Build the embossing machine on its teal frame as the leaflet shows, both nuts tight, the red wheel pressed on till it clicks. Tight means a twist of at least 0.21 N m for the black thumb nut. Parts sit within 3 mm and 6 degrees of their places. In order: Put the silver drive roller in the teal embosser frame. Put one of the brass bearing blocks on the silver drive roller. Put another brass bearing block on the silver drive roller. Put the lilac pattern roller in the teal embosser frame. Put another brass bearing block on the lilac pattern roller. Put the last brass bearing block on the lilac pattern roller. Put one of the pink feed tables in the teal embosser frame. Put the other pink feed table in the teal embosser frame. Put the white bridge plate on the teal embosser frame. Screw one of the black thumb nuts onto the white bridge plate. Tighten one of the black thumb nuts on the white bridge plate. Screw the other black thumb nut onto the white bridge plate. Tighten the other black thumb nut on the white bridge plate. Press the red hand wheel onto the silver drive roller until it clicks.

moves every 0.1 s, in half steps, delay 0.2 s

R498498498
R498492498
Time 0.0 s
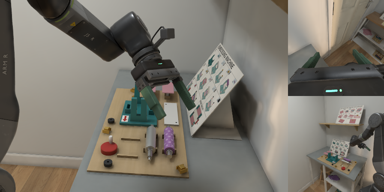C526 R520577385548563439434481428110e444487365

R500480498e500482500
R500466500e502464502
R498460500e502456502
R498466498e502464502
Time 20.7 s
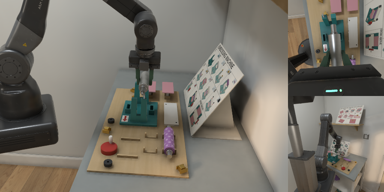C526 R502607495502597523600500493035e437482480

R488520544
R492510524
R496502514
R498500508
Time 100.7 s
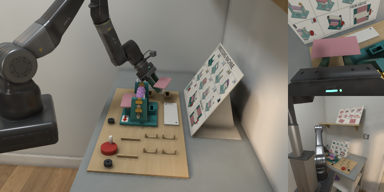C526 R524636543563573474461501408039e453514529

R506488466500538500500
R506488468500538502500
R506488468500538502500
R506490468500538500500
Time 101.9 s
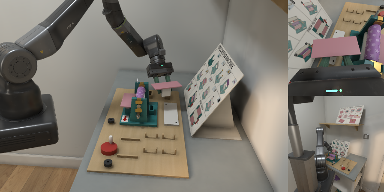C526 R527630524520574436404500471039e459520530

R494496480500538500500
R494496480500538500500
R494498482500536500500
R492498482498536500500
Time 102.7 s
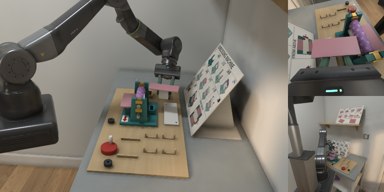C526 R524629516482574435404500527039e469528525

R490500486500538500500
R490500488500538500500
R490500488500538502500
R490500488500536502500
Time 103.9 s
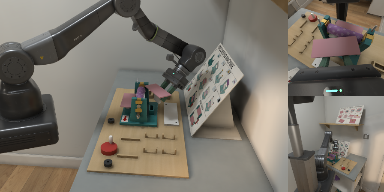C526 R519630509438573471457500590039e481534511

R490504494500536502500
R490506494500536500500
R490508496500536500500
R490510496502528500500
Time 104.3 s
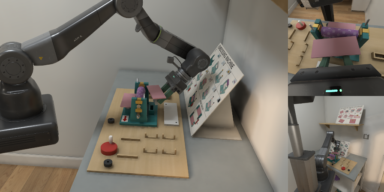C526 R517632508432572489485500599039e483533504

R490512498502518500500
R492508498500512500500
R494504500500508500500
hold
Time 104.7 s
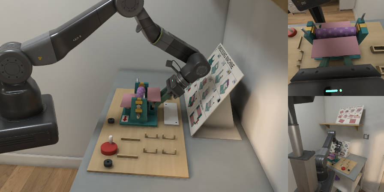C526 R515634507431572503504499600039e484532499

R496500500
hold
hold
hold
hold
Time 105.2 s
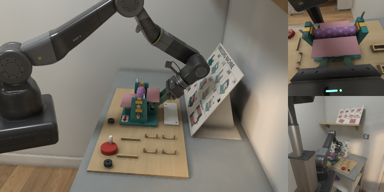C526 R514635508431572505506499600039e484532499

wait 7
R494508502498502500500
R492516504498504498500
R494518502
R498514500
R498512500
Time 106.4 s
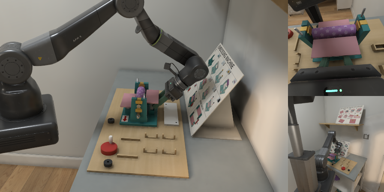C526 R514637508431572505508500600039e485532499

R498506500
hold
hold
R498500500500500500531
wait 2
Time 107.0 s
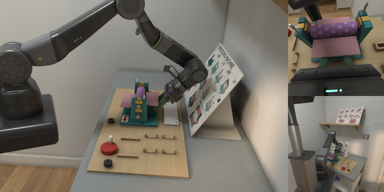C526 R514639508431573505508500600039e485534499

hold
hold
hold
hold
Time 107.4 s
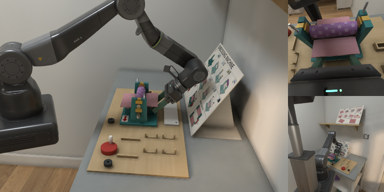C526 R514640508431572505508500600070e485534499

hold
R500504500
R500512500
R504514500
R508510498
R520500498
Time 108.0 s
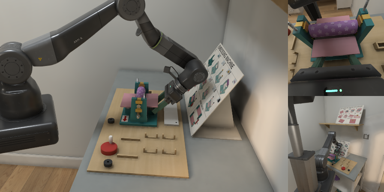C526 R514641508431572505508500600070e486535500

R532488498500500498500
R540470496500506492500
R540456494498514486500
R530456494498524490500
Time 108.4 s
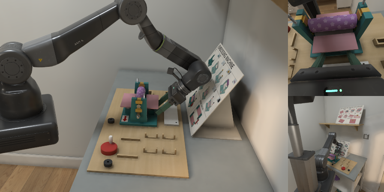C526 R518641508432573505508500600070e487538499

R520468498500532496500
R514476498502536500500
R512478496502538502500
R510480494502538504500
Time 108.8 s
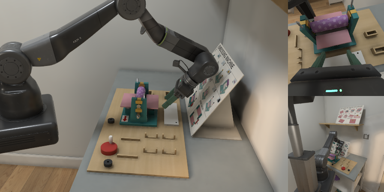C526 R526633507438577515524500597070e486533494

R508484492502538504500
R508488490502536502500
R508490490502536502500
R504494486502538502500
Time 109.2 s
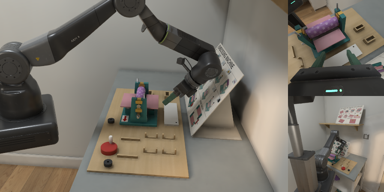C526 R528629506444576533551500586070e486529487

R504500484504538502500
R502504484504536502500
R500510484502536502500
R500512486502538500500
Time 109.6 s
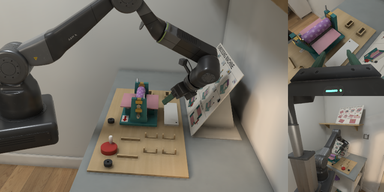C526 R530628503454574549573500568070e485525480

R502514488504538500500
R500516490504536500500
R500518492504536502500
R502518494502538500500
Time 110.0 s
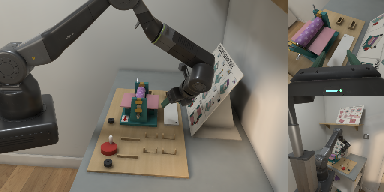C526 R531631500469572562589500545070e483522473

R502520492502538500500
R500520492504536500500
R500522494504534500500
R500516496502528500500
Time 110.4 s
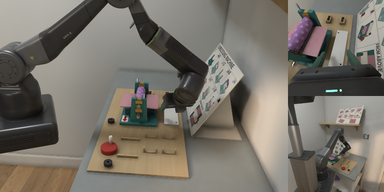C526 R531636498488570570598500518070e482520468

R500510498502520500500
R500506498500512498500
R498504498500506500500
R498500500500504500500
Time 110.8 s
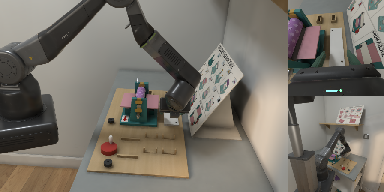C526 R532640497503569573600500496070e482519465

hold
hold
hold
hold
